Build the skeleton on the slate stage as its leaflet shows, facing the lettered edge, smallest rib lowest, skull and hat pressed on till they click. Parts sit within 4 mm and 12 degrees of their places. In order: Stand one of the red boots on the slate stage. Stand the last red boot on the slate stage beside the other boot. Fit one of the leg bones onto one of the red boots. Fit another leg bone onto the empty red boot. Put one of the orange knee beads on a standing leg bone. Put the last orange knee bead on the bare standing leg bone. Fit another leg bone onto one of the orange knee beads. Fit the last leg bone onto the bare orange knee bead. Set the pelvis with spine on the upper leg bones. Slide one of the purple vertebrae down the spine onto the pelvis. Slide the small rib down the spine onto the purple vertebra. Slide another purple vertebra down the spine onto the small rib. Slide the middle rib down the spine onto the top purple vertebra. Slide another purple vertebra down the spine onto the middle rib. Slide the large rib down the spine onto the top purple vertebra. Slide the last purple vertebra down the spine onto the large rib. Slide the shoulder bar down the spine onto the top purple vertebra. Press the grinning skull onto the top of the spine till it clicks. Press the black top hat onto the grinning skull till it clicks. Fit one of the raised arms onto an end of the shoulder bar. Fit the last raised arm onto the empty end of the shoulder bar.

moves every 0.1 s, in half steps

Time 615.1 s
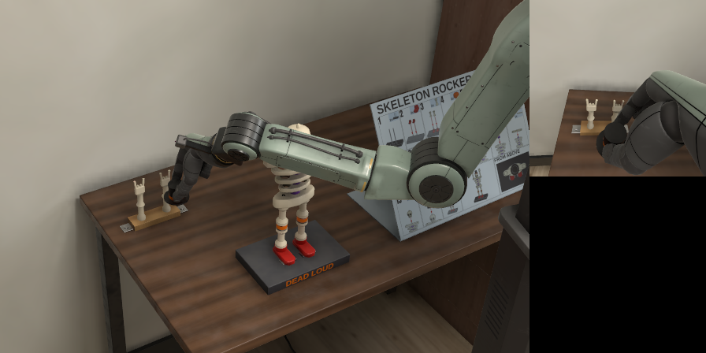C536 R465761601458591495484498599013t519534648i520578650m508554575r486551567e583717558

R550414502501472498500
R552414501502470501500
R553414502502470501500
R553414502501470498500
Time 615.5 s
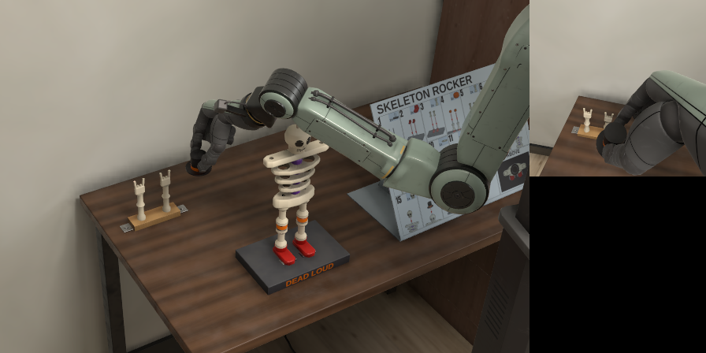C536 R476742601460591488464497593013t519534648i520578650m508554575r486551567e593719558

R556416501501468498500
R556418501501468498500
R559418501500468500500
R563420499500468500500t503515497
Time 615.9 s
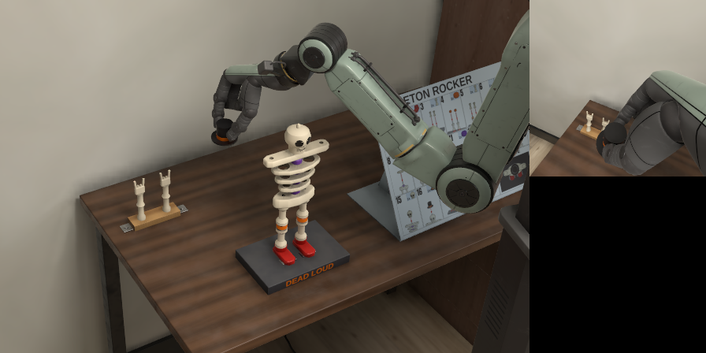C536 R490721600464591479440495580013t519534648i520578650m508554575r486551567e597720560

R568426495498468499500
R574436494497466498500
R578448492495466496500
R580466489495468496500
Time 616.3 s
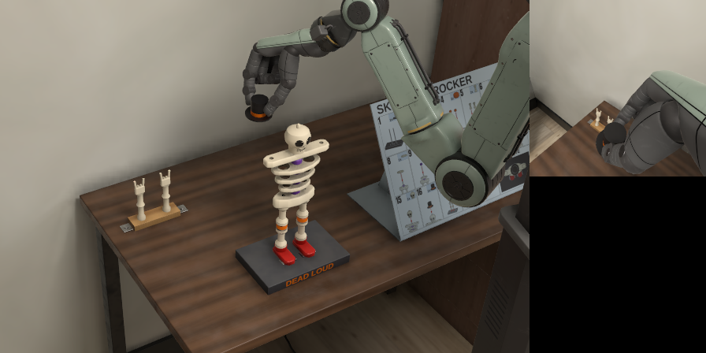C536 R507707598471591470423496563013t520534649i520578650m508554575r486551567e598720564

R578484488495472496500
R567498487496476495500
R548508488496482495500
R526516494497490498500
